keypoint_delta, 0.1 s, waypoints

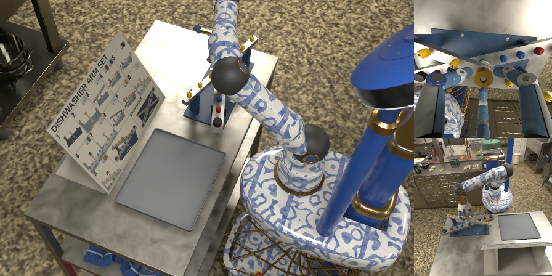R 86 1210 1139, -1 100 0, 74 1 67, 44, tips 0 -30 146, 26 15 147, -26 16 147. Base. Camera 1360, 2 83 56, 100 -3 0

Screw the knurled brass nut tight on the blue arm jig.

R500499500538500481462499522t500501500i501501500m500500500 B500500500
